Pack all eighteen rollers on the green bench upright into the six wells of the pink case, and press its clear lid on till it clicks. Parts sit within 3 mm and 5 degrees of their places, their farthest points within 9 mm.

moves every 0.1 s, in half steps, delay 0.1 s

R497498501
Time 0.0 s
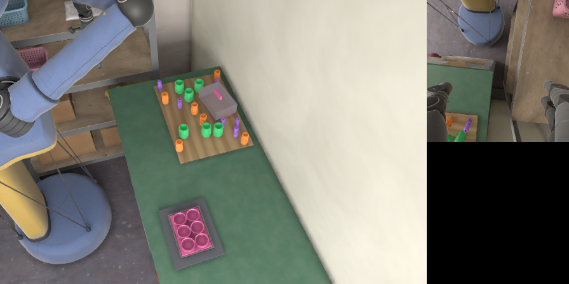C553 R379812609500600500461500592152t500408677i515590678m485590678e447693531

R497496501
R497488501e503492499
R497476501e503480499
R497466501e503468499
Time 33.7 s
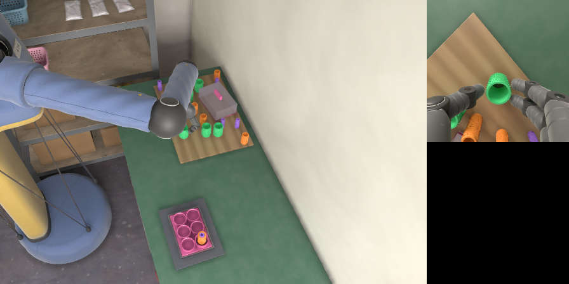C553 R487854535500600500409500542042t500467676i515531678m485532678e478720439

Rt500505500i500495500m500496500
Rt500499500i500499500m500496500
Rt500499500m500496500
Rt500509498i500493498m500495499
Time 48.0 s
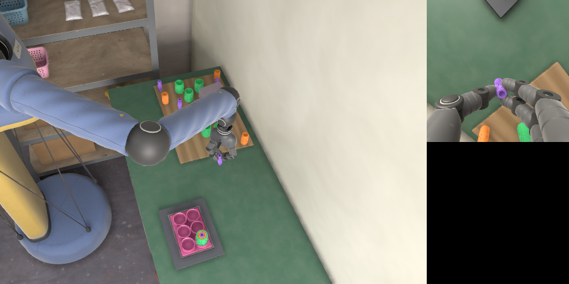C553 R527840483501600500410500544004t500488675i515515678m485514677e466709405

R463486398e451498415
R463484398499498502500e449494418
R463484398
R462486400
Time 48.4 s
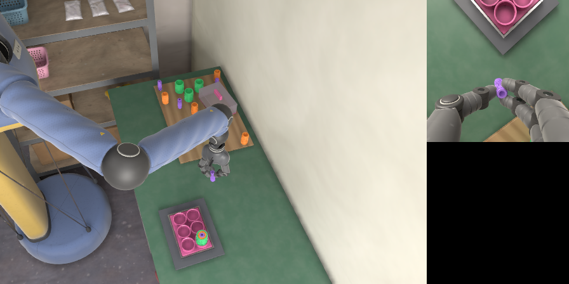C553 R519838460500600500410500543004t500488675i515515678m485514677e454708385

R462486400
R462484400
R463484398500498500500
R465484399
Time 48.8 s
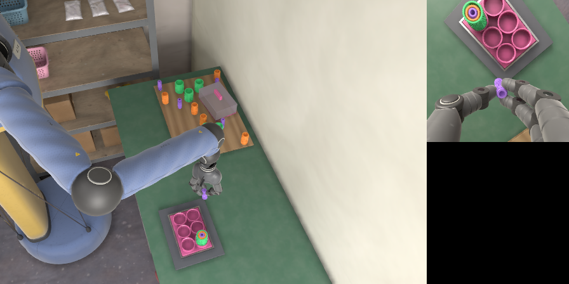C553 R512835438500600500410500543004t500488675i515515678m485514677e438710368

R463486398
R462486400
R462486400
R462490400
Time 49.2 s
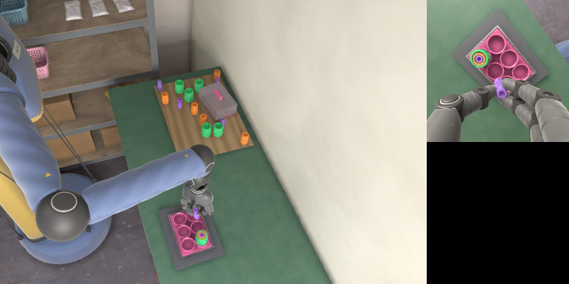C553 R504833415500600501409500542004t500488675i515515678m485514677e421712354

R465502407497498501500
R475528433
R486552466
R495554490500500500500
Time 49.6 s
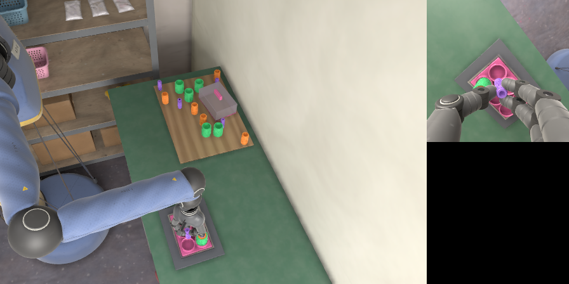C553 R499839400500600500409500541004t500488675i515515678m485514677e412715348

R498542499
R496522502
hold
hold
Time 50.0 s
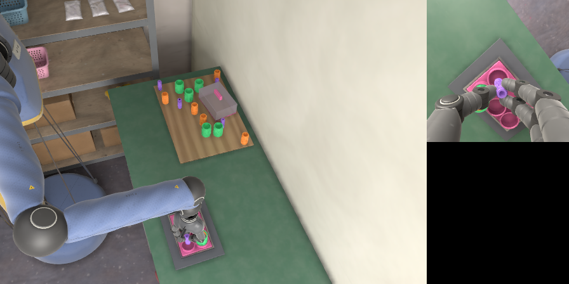C553 R499845399500600500409500541004t500488675i515515678m485514677e413716349

R496496500
R497498501t500516493
R503508499502500508500
R505518499504500516500
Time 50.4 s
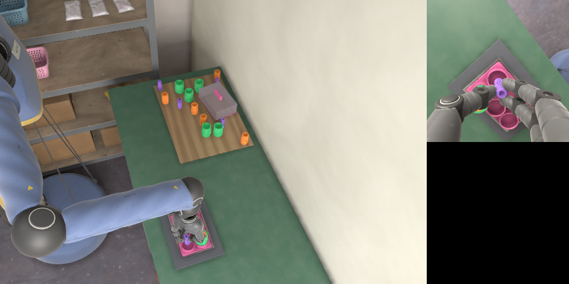C553 R499846399497600501409497541004t500488675i515515678m485514677e415716350

R505524499
R500522500
R495514501500500500500
R495506501
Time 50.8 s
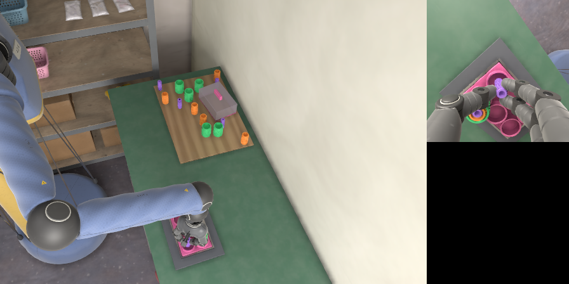C553 R500852399492600502409492541004t500488676i515515678m485514677e420716353

hold
R499498502
hold
hold
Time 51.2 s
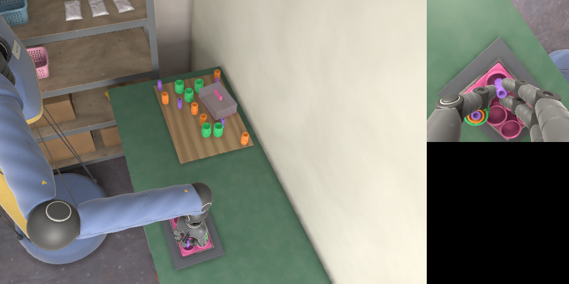C553 R500852399492600502409492541004t500488676i515515678m485514677e420716353

Rt500515493m500488495
R497496501500498500500t500507497i500493497m500494498
R497496501500496500500t500499500i500501500m500501500
R496496502500500500500t500499500i500502500m500502500
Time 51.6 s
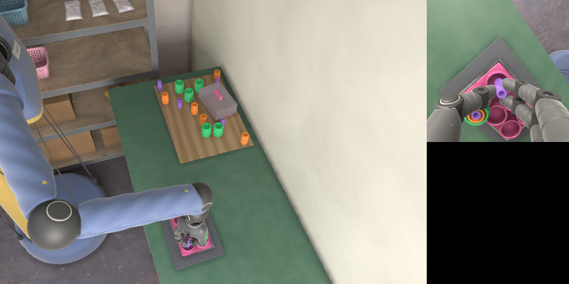C553 R500852399492600502409492540006t500486676i515516678m485514677e420716353

R496498502t500498500i500502500m500502500e510488506
R497500501500502500500
R497502501
hold
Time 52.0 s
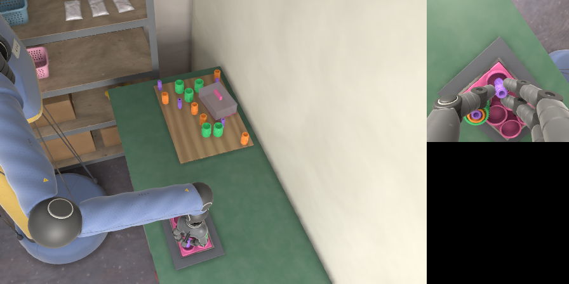C553 R499853399492600502409491541010t500484676i515518678m485516677e421715354

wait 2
Rt500501500
Rt500501499
Rt500495500i500505500m500505500
R499496502498498499500t500483500i500515500m500516500
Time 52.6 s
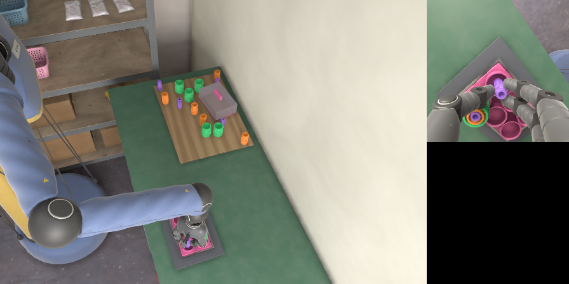C553 R499853399492600502409492541011t500484676i515518678m485517677e421715354

R497492501499496497500i500515500m500516500
R496476502499498495500i500508500m500509500
R497458505498500492500t500497500i500501500
R500444516497500489500
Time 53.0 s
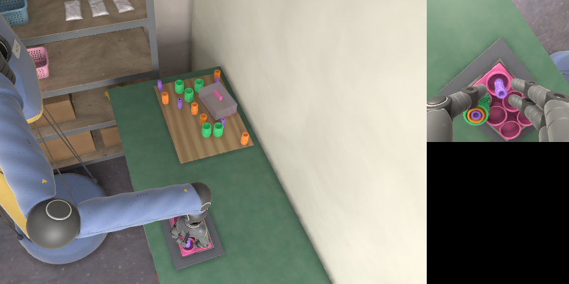C553 R500850399495600501408495540041t500468676i515532678m485531678e418714352

R507442530498500492500
R526458562499502495500
R538480588
R543492599499502502500e580486557
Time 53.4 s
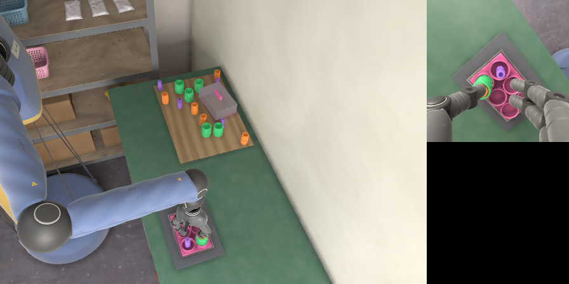C553 R504840409501600500409501541041t500468676i515531678m485531678e423713355

R542496597e579484559
R540494596500502500500e576490564
R537494594501504498500e570494566
R537496597501504498500e569494567
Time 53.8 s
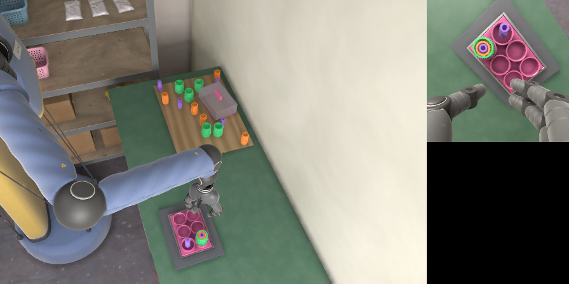C553 R514840430500600500409500542041t500468676i515531678m485531678e439710369

R539498598e569496572
R542498597500502500500e569498579
R542496597
R540496596501502498500
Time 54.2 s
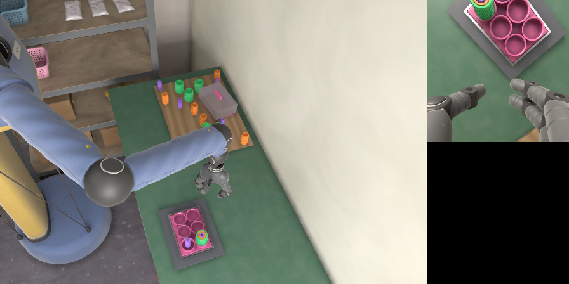C553 R523840451500600500410500544041t500468676i515531678m485531678e454709386

R538496595501504498500
R538496595
R540496596500502500500e553502590
R538498595500502500500
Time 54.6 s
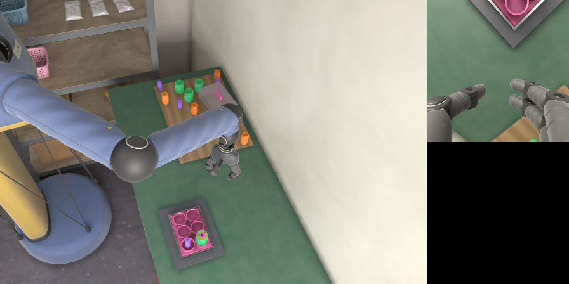C553 R533840473500600500411500546040t500468676i515531678m485531678e466709404

R540496596499502497500
R540496596499504497500
R540496596
R540496596501502498500e535508601
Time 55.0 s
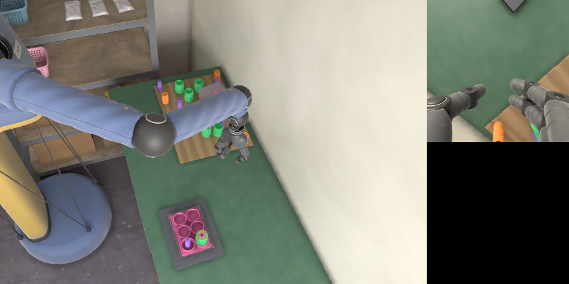C553 R542840494500600500412500548040t500468676i515531678m485531678e475711425

R538496595501502498500
R539496594501504498500
R536500592
R533502581499502497500
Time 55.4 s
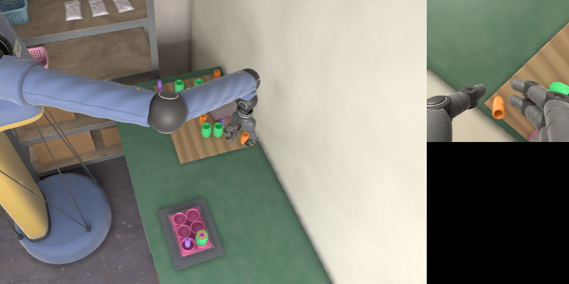C553 R552840515499600500413499550040t500468676i515531678m485531678e480713447

R525508567
R518516548
R510518530
R504510512
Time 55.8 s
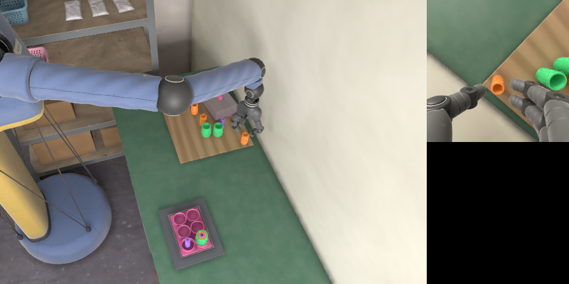C553 R558844528500600500414500550040t500468676i515531678m485531678e482717461

hold
R496496500
hold
hold
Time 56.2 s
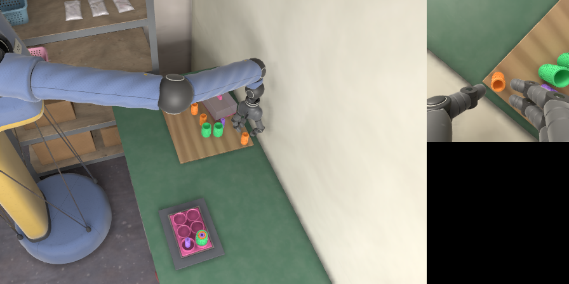C553 R558845529500600500414500550040t500468676i515531678m485531678e482717461

R497498501
R499512502i500499500
R500526500t500506499i500495499m500496499
R498532499t500501500i500499500m500500501
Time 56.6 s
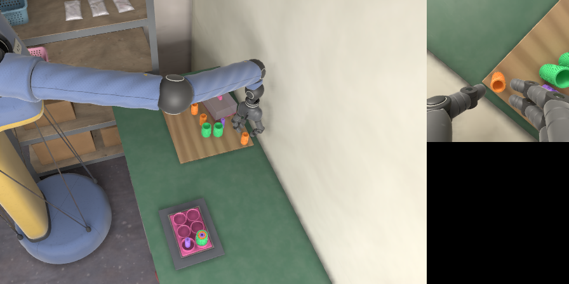C553 R558848529500600500414500550038t500469676i515529678m485530677e482720463

R497530501t500506499i500495499m500495500
R496522500t500499501i500501501m500499501
R496510500500500500500t500503500i500498500m500498500
R497502501t500498501i500502501m500501500
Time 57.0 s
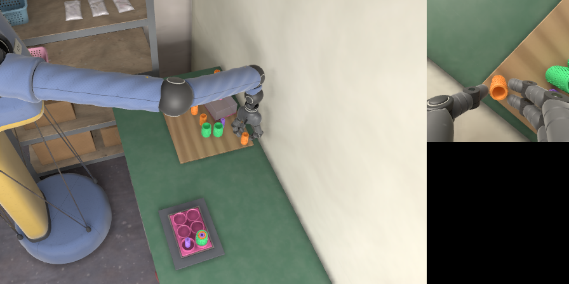C553 R558854529500600500414500551033t500472676i515527678m485528678e481723464

R496498502
hold
hold
Rt500504500i500495500m500496500
Rt500505500
